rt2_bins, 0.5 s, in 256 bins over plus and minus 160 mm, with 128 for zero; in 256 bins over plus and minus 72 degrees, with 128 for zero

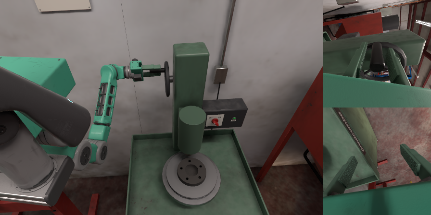R 403 14 181, 0 0 -100, 0 -100 0, 104. L 256 716 510, 98 17 0, 7 -39 92, 44. Base. Camera 383 -106 1034, -11 72 -68, 99 12 -3

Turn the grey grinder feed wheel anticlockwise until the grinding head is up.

0 128 128 128 128 128 128 0 128 128 128 128 128 128 255 128 128 128
